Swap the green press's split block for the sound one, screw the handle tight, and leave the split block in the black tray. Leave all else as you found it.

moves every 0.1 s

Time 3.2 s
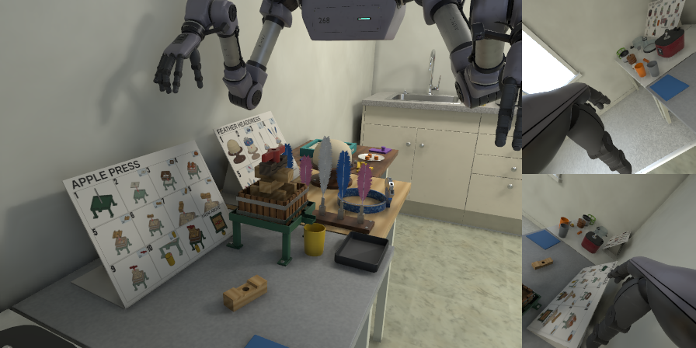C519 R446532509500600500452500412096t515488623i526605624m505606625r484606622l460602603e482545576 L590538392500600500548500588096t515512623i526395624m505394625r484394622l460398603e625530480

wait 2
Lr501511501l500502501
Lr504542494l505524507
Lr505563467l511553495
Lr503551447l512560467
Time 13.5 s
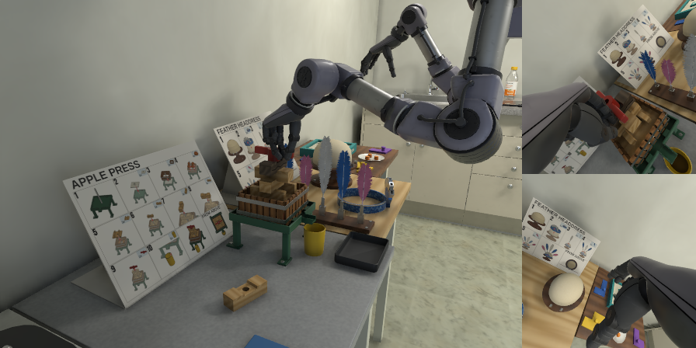C519 R603532614500600500421500562096t515488623i526605624m505606625r484606622l460602603e663545567 L512572482500600500566500425004t515463625i521444625m505444626r489460566l473462560e587545413

L510500557500500499500
L482499556m500498500
L457498537
L444498514m500498500
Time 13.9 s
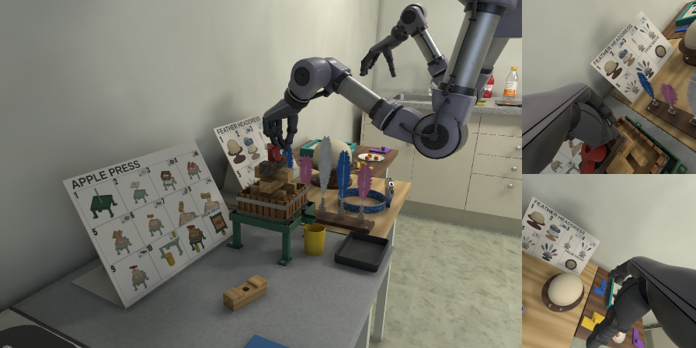C519 R603532614500600500421500562096t515488623i526605624m505606625r484606622l460602603e663546567 L507572504501600500566500425004t515463624i521444625m505445625r489460566l473462560e587551447

L445498482
L459499458
L487500444
L514500441
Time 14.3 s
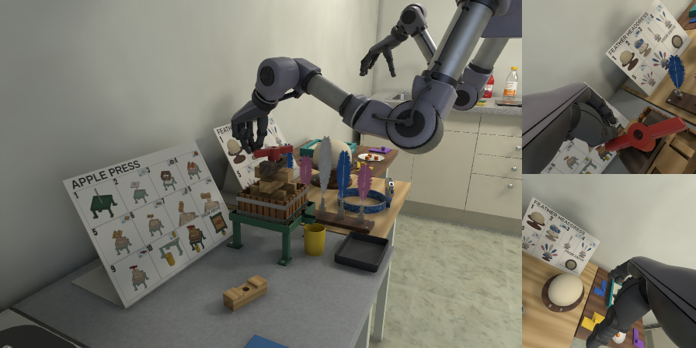C519 R603532614500600500421500562096t515488623i526605624m505606625r484606622l460602603e663545567 L491571489501600500566499425003t515462624i521444625m505443625r489460566l473462560e570544427

L541500460
L557500484
L555500515
L543500539
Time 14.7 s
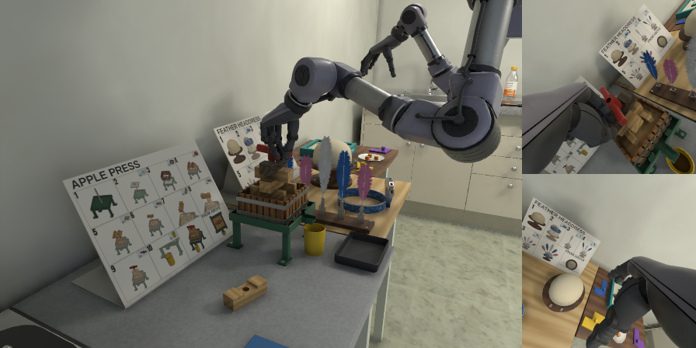C519 R603532614500600500421500562096t515488623i526605624m505606625r484606622l460602603e663545567 L511571481500600500566500425004t515463624i521443625m505443625r489460566l473462560e585544411

L516501555
L488500558i500499501
L461498543
L446498521
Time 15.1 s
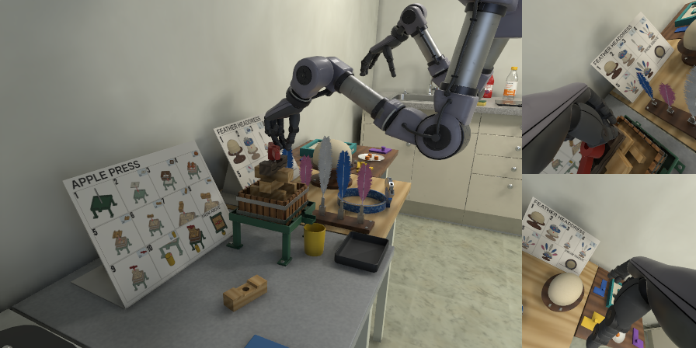C519 R603532614500600500421500562096t515488623i526605624m505606625r484606622l460602603e663546567 L508571504501600500566500425004t515463624i521443626m505444625r489460566l473462560e587552446

L446498488
L457499464
L479499455
L497500458
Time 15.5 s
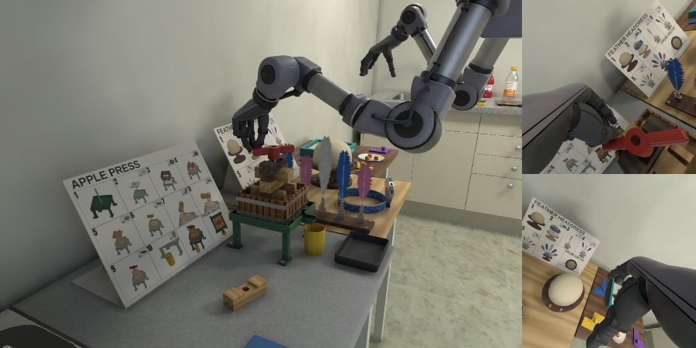C519 R603532614500600500421500562096t515488623i526605624m505606625r484606622l460602603e663545567 L491570492501600500566499425004t515462624i521443626m505443625r489460566l473462560e570545431

L504500475
L501500492
hold
hold
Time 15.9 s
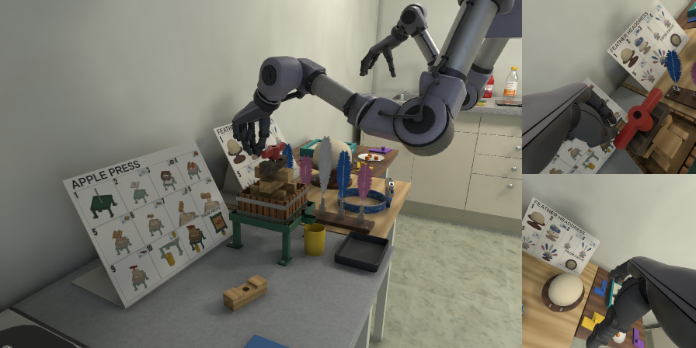C519 R603532614500600500421500562096t515488623i526605624m505606625r484606622l460602603e663545567 L492571486501600500566500425004t515463624i521443626m505443625r489460566l473462560e570543421

L511500487
L525500477
L543501481
L554500498
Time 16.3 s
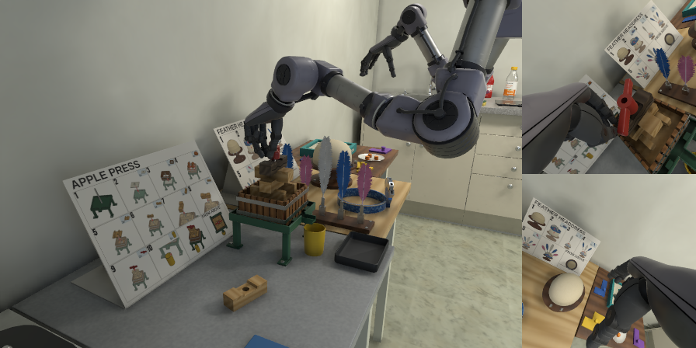C519 R603532614500600500421500562096t515488623i526605624m505606625r484606622l460602603e663545567 L502570479500600500566500425003t515462624i521443626m505443625r489460566l473462560e577540408

L548500523
L533500543i500501499
L507499555
L481500555
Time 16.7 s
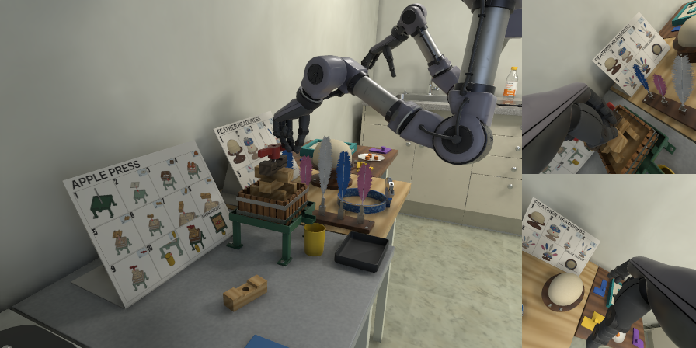C519 R603532614500600500421500562096t515488623i526605624m505606625r484606622l460602603e663545567 L516570495500600501567500425003t515463624i521444625m505445624r489460566l473462560e593552434

L457499538
L443498514m500499501
L445498482
L459499458
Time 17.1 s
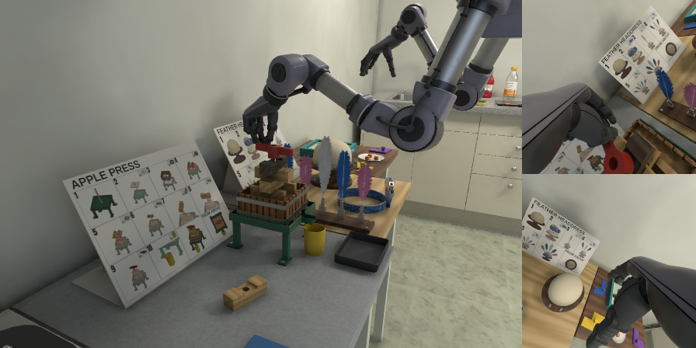C519 R603532614500600500421500562096t515488623i526605624m505606625r484606622l460602603e663545567 L495570501501600500566499425004t515463624i521443625m505443625r489460566l473462560e574548443

L487500444
L514500441
L540501460
L555500486
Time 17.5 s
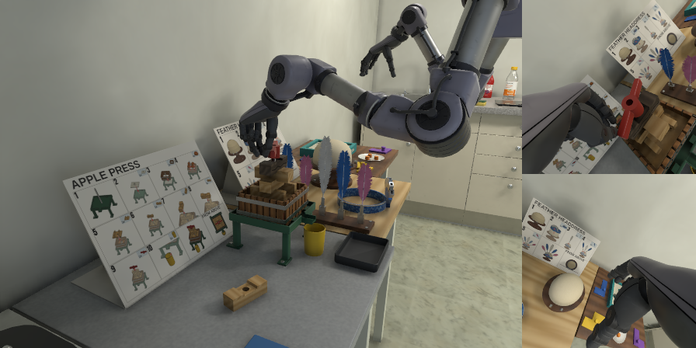C519 R603532614500600499421500562096t515488623i526605624m505606625r484606622l460602603e663545568 L499570479500600500566500425004t515462624i521443625m505443626r489460566l473462560e574540410

L550500511
L534501526
L519500529
L508499524t500501500i500499501m500499500
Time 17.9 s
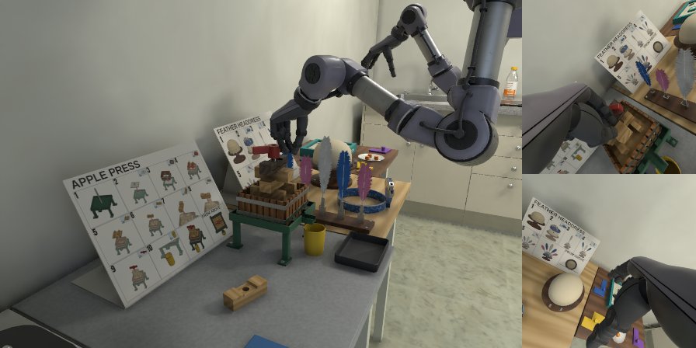C519 R603532614500600500421500562096t515488623i526605624m505606625r484606622l460602603e663545567 L515570488500600500566500425004t515463624i521443625m505444625r489460566l473462560e590549422

L501495514t500505500i500495500m500494500
L499490505t500508500i501492500m500489500
L494487501t500510500i501490500m500485500
L487488501t500511500i501489500m500487500
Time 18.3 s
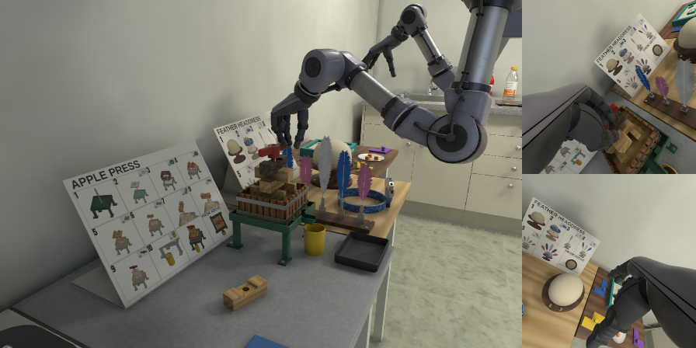C519 R603532614500600500421500562096t515488623i526605624m505606625r484606622l460602603e663545567 L515566491500600500566500425020t515470624i522436625m505434625r489460566l473462560e589550429

L479491502t500511500i501489500m500490500
L474495502t500509500i501492500
L477498502
L485500501
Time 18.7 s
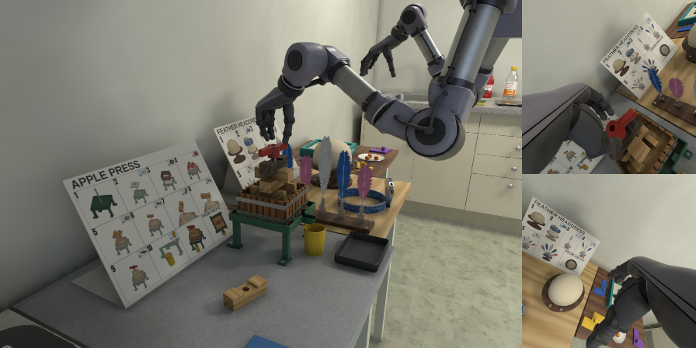C519 R603532614500600500421500562096t515488623i526605624m505606625r484606622l460602603e663545567 L505563492501600500566499425041t515481624i523425625m505424625r489460566l473462560e579548429

L492501500
hold
hold
hold
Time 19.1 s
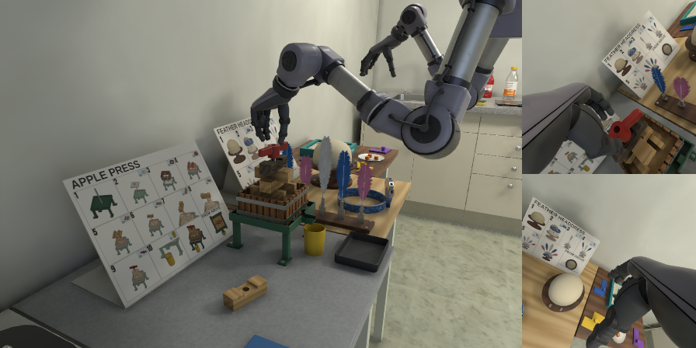C519 R603532614500600500421500562096t515488623i526605624m505606625r484606622l460602603e663545567 L503564492501600500566500425042t515482624i523425625m505424625r489460566l473462560e577547429

L502505501500494501500
L502511502500488501500t500497500i500502500m500502500
L503516502500489500500t500493500i500505500m500505500
L501516500500493500500t500490500i499508500m500508500
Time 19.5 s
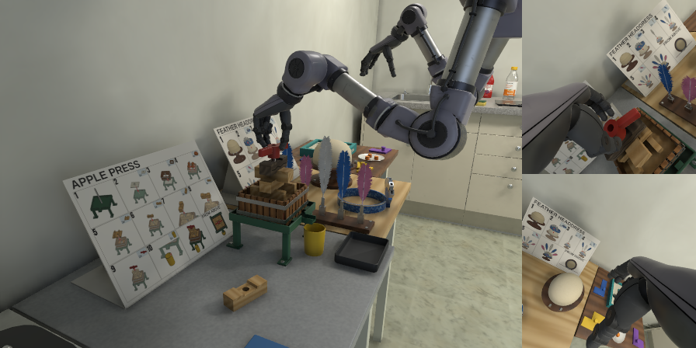C519 R603532614500600500421500562096t515488623i526605624m505606625r484606622l460602603e663545567 L504569493500600500576500435035t515478624i523428625m505428625r489460566l473462560e583550434

L500511499t500489500i499510500m500510500
Lt500499500i500505500m500505500
Lt501502500i499505500m500501500
Lt501490498i500504499m500504499r500500499l500500499
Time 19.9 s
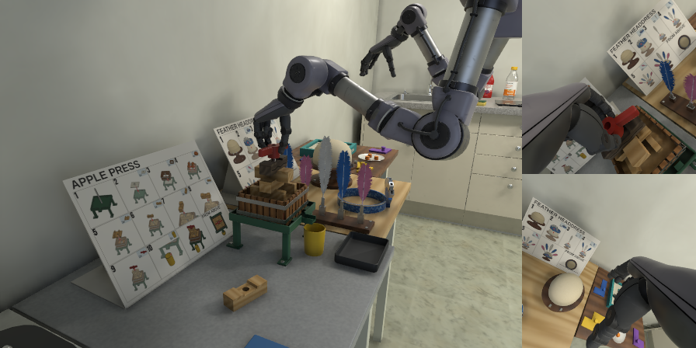C519 R603532614500600500421500562096t515488623i526605624m505606625r484606622l460602603e663545567 L504570493500600500577500436027t515476625i522435626m505433626r489460566l473462560e585550434

L500501500500499500500t503474492i499510497m500511496r500500497l500500497
L500500500500496500500t504462485i499516494m500516493
L500497500500493500500t503470489i499513495m500513494r500500497l500500497
L499489500500495500500t503470488i499514495m500514494r500500497l500500498
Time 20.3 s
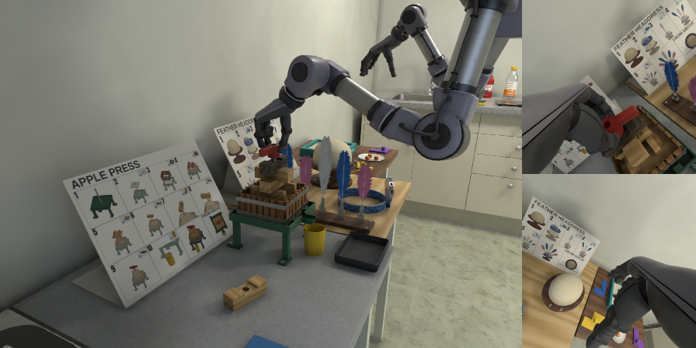C519 R603532614500600500421500562096t515488623i526605624m505606625r484606622l460602603e663545567 L504570492500600500581500441023t514472624i522435625m505434625r489460563l473462556e586551436

L498480498t504469488i499515495r500500497l500500498
L492476490499499501500t504467487i499516495m500516493r500500497l500500498
L486477480t505466485i499517494m500517492r500500497l500500498
L479487470500499500500t505467486m500517493l500499498
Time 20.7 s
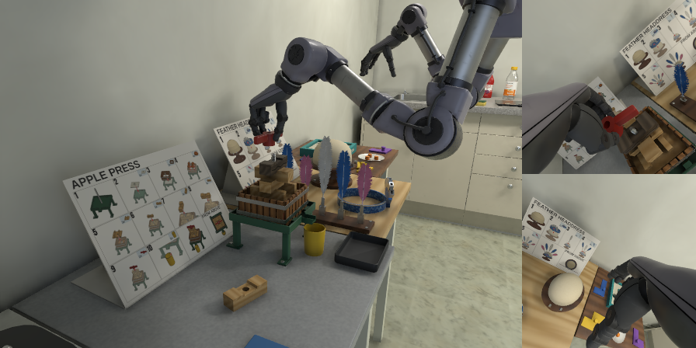C519 R603532614500600500421500562096t515488623i526605624m505606625r484606622l460602603e663545567 L499560486499600500582500442022t514472624i522435625m505433625r489460559l473462554e579548430

L474500463t504468487i499516494m500516493r500499497l500499498
L473517461500498500500t504469487l500499498
L473532461500497500500
L476542465501497500500t504470488i499515495m500515493r500499499l500499499
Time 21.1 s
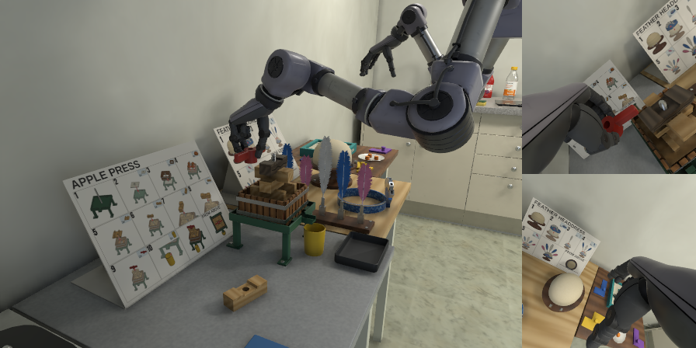C519 R603532614500600500421500562096t515488623i526605624m505606625r484606622l460602603e663545567 L488570470500600499583500445022t514472624i522435625m505433625r488459557l473461552e570536406

L478548468501497500500l500499499
L481553472500497500500r500498499
L484554477500497501500
L487555481500497501500
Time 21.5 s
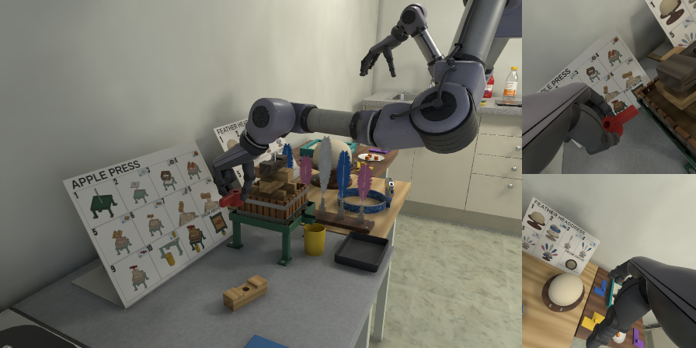C519 R603532614500600500421500562096t515488623i526605624m505606625r484606622l460602603e663545567 L480593458501600500586500449022t514472624i522435625m505433625r488457556l472460551e571536406

L489557483500498501500
L491560486500498501500
L493560489500498501500
L495557493499498501500
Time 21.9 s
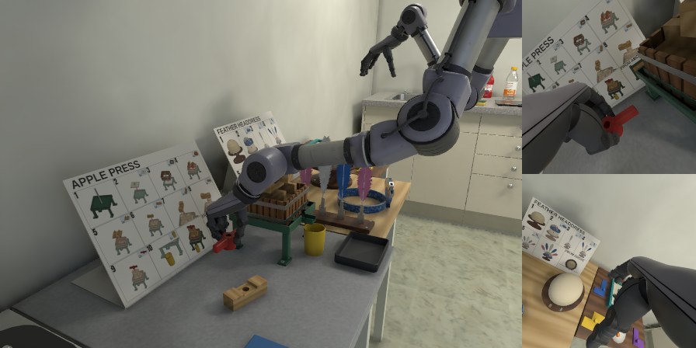C519 R603532614500600500421500562096t515488623i526605624m505606625r484606622l460602603e663545567 L476618452500600501587500451022t514472624i522435625m505433625r488457556l472460551e570541417

L497551497
L500537500
L501524501t503476492i499512496m500512495
L501512501t501492498i500504499m500504499
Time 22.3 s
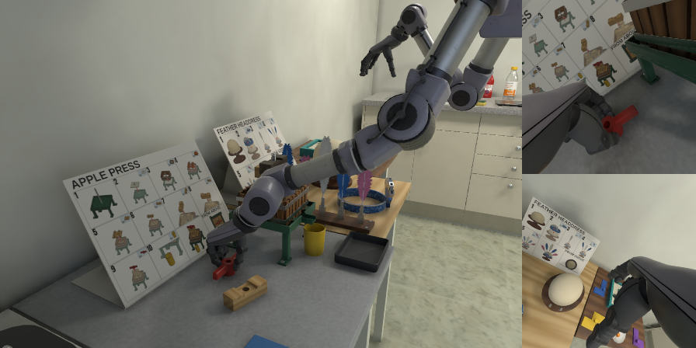C519 R603532614500600500421500562096t515488623i526605624m505606625r484606622l460602603e663545567 L475633451500600500588500452023t514472624i522435625m505433625r488457555l472460551e565542429

L500505501t500501500i500499500m500499500
hold
Li500499500
Lt500500499i500499500m500499500
Lt500502500i500497500m500497500
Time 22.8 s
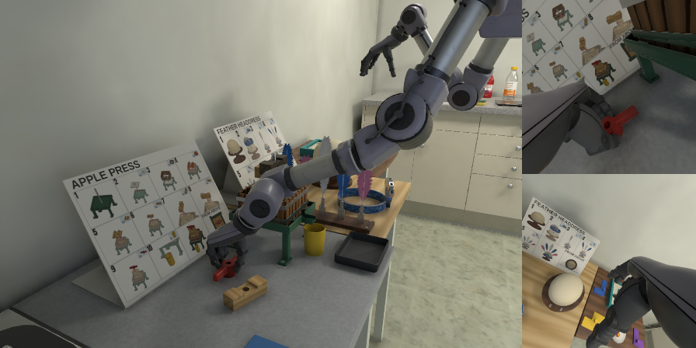C519 R603532614500600500421500562096t515488623i526605624m505606625r484606622l460602603e663545567 L475633451500600500588500452028t514475624i522432625m505431625r488457556l472460551e564542430

Lt500507500i501493500m500493500r500501503l500501502
Lt501509500i501492500m500492500r500503506l500502505
Lt501506500i500495500m500495500r500503506l501502506
Lt501502500m500499500r500502506l500501505
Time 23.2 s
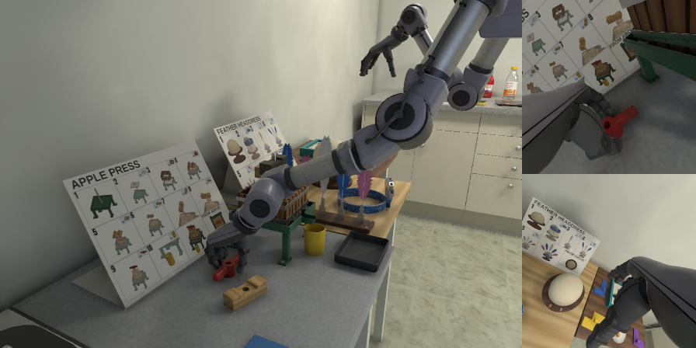C519 R603532614500600500421500562096t515488623i526605624m505606625r484606622l460602603e663545567 L475633451500600500588500452043t515483624i523425625m505423625r489460561l473462556e564542430

L500499500t500501500i500499500m500500499r500500505l500500504
L500491500t500503500i500496500m500497500
L501480501r500500502
L503466503
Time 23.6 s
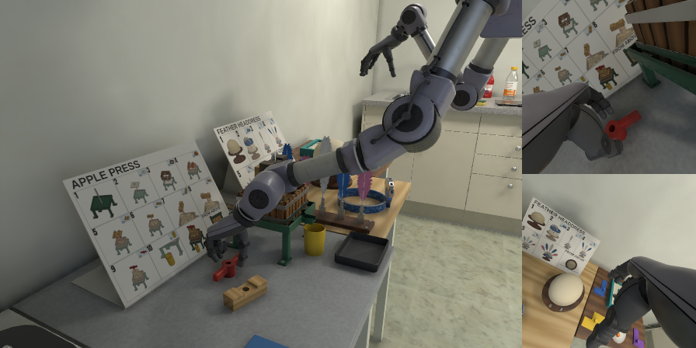C519 R603532614500600500421500562096t515488623i526605624m505606625r484606622l460602603e663545567 L476627452500600499588500452049t515485624i523421625m505421625r489460566l473462559e567543427

L505455507
L509448512
L512448518
L515448521
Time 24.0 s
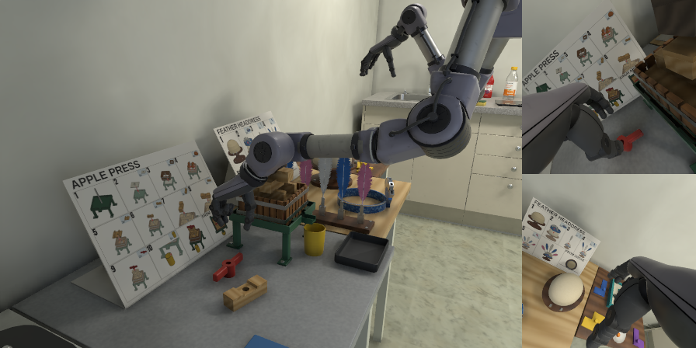C519 R603532614500600500421500562096t515488623i526605624m505606625r484606622l460602603e663545567 L480604458499600499588500452049t515485624i523421625m505421625r489460566l473462559e574542414

L516447523
L517449525
L519450527501500499500
L520452529
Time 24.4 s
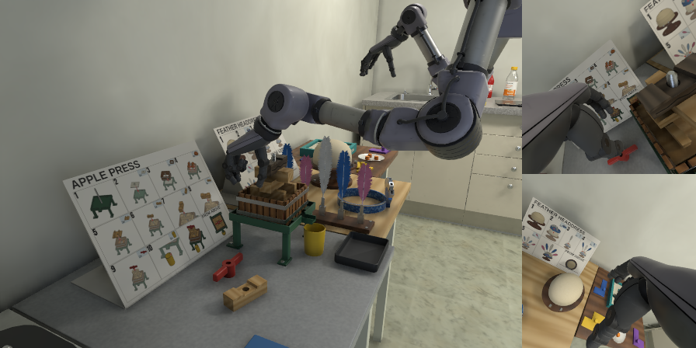C519 R603532614500600500421500562096t515488623i526605624m505606625r484606622l460602603e663545567 L488582469499600500588501452049t515485624i523421625m505421625r489460566l473462559e576541410

L521456531500500499500
L523465535
L526473538
L524490535
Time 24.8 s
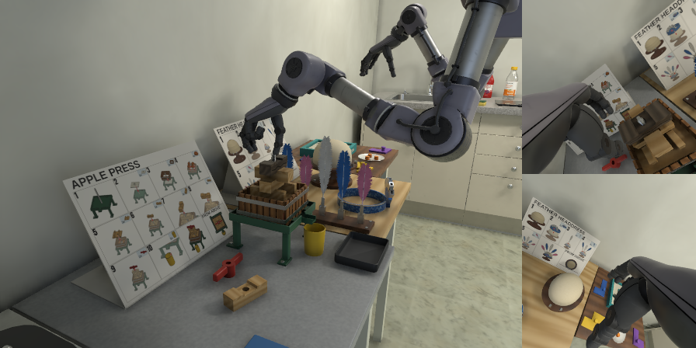C519 R603532614500600500421500562096t515488623i526605624m505606625r484606622l460602603e663545567 L498568484499600500588501453049t515485624i523421625m505421625r489460566l473462559e580547425

L520504531
L514518522
L508525513t500498500i500502500m500502500
L504526505t500494500i500505500m500505500
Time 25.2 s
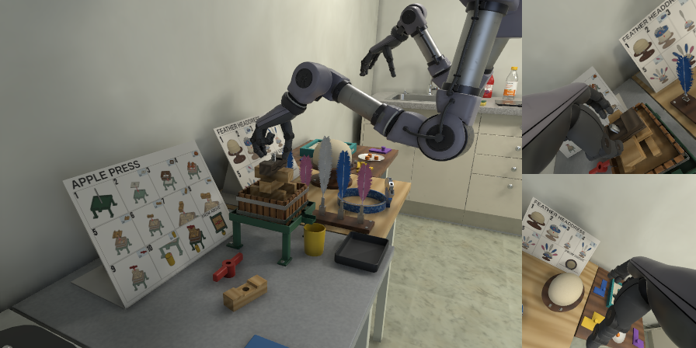C519 R603532614500600500421500562096t515488623i526605624m505606625r484606622l460602603e663545567 L504576492500600500588500452048t515484624i523422625m505422625r489460566l473462559e590552440

L501522501t500491500i499508500m500509500
L500512500t500489500i499510500m500510500
Lt500490500i499511500m500511500
Lt500491500i500505500m500505500
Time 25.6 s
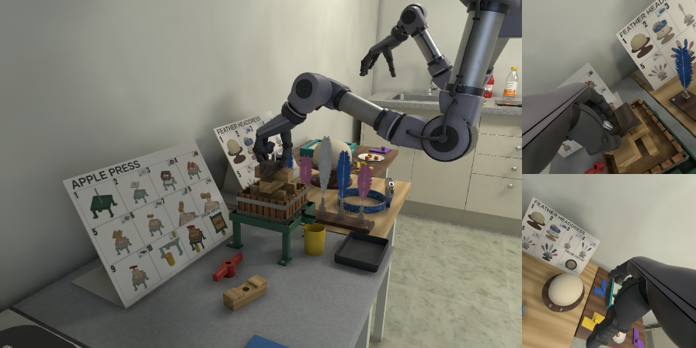C519 R603532614500600500421500562096t515488623i526605624m505606625r484606622l460602603e663545567 L503580492500600500588500452030t515477625i522431626m505431626r489460566l473462559e592552440

Lt501494498i500503499m500503498
L501499500t502478493i499509497m500510495r500500497l500500498
L500490500t504465485i499518494m500517492
L500478500t504462484i498519494m500519492r500500497l500500497
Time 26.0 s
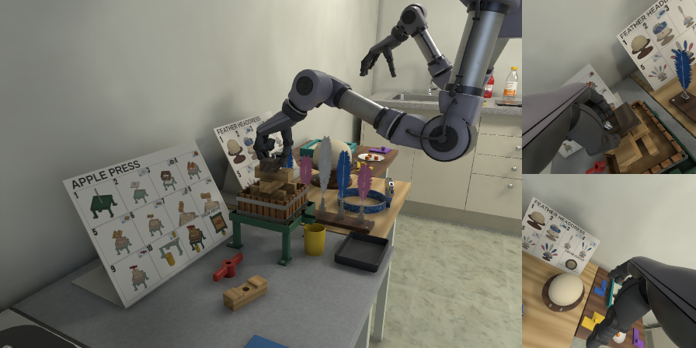C519 R603532614500600500421500562096t515488623i526605624m505606625r484606622l460602603e663545567 L504577492500600500588500452028t515474624i522431625m505431625r489460563l473462558e592552440

L500468500t505462484i498521493m500521492r500500497
L503465499i498522493l500500498
L513469496500501500500r500500497l500500498
L524478492500503500500t505462483i498521493r500500497l500500498
